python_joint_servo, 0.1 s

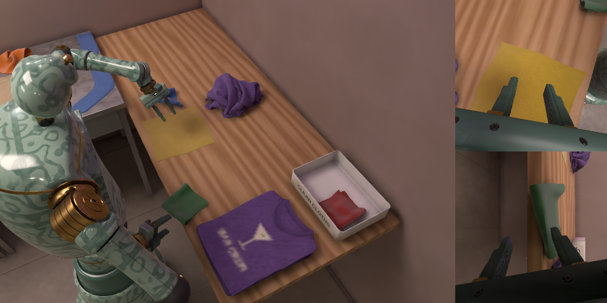R joints 41 41 -127 121 -30 -94 45, 253 -107 805, 81 41 -43, 37 21 90, 59. L joints 46 75 -57 115 105 -60 -38, 434 283 942, 27 -48 -83, -96 -14 -23, 40. Torso joints 357. Base. Camera 192 -804 1984, 27 58 -77, 89 -45 -3
right.servo_j([0.717, 0.721, -2.213, 2.106, -0.530, -1.646, 0.790])
right.gripper.move(0.059)
left.servo_j([0.808, 1.307, -0.991, 2.014, 1.829, -1.040, -0.663])
left.gripper.move(0.040)
torso.move(0.357)
base.move(0.000, 0.000, 0.000)

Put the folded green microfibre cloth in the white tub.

right.servo_j([0.722, 0.715, -2.207, 2.106, -0.519, -1.642, 0.784])
